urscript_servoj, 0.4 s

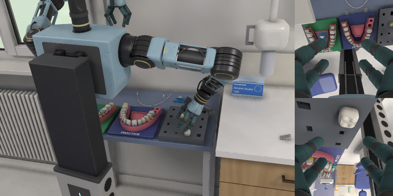R joints 39 88 -83 112 -68 53 -17, 262 -299 91, -20 52 -83, -94 -35 0, 56, tips 19 -36 131, 19 36 131, -19 35 131, -19 -36 131. L joints 116 25 -86 91 -66 104 -20, 431 60 481, 0 0 -100, 0 -100 0, 50, tips 19 33 131, 19 -33 131, -19 -33 131, -19 33 131. Torso joints 854. Base. Camera -851 -679 913, 78 38 -50, 40 -91 -8
servoj([0.6802, 1.5367, -1.4500, 1.9506, -1.1818, 0.9205, -0.3005]) # right
rq_move(128) # right
set_thumb([0.019, -0.036, 0.131]) # right
set_index([0.019, 0.036, 0.131]) # right
set_middle([-0.019, 0.035, 0.131]) # right
set_ring([-0.019, -0.036, 0.131]) # right
servoj([2.0167, 0.4393, -1.4956, 1.5887, -1.1511, 1.8169, -0.3524]) # left
rq_move(142) # left
set_thumb([0.019, 0.033, 0.131]) # left
set_index([0.019, -0.033, 0.131]) # left
set_middle([-0.019, -0.033, 0.131]) # left
set_ring([-0.019, 0.033, 0.131]) # left
set_torso([0.854])
set_base([0.000, 0.000, 0.0000])

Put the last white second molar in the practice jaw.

servoj([0.6300, 1.6034, -1.4817, 1.9614, -1.0810, 0.7581, -0.2664]) # right
set_thumb([0.019, -0.037, 0.131]) # right
set_ring([-0.019, -0.035, 0.131]) # right
servoj([2.0163, 0.4385, -1.4963, 1.5868, -1.1523, 1.8171, -0.3538]) # left
rq_move(140) # left
set_base([0.000, 0.000, 0.0001])
